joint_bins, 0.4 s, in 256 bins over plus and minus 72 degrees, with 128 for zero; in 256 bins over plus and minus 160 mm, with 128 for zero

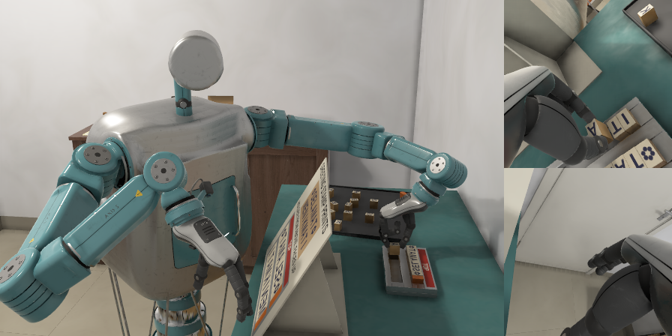R joints 66 51 -35 132 55 -107 55, 468 -238 176, 0 0 -100, 100 0 0, 96, tips 15 -12 123, 21 106 124, 4 106 125. L joints 87 49 -78 72 113 -107 -117, 471 323 61, 1 0 -100, 81 58 1, 9, tips 15 -30 124, 16 -63 125, 6 -44 63. Torso joints 261. Base. Camera 1032 -710 650, -68 66 -32, 71 71 -3

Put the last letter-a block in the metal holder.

128 128 128 128 128 128 128 255 128 128 128 128 128 128 128 128 128 124 128 128 127 126 131 126 0 128 128 128 128 128 128 128 128 128 128 128 128 128
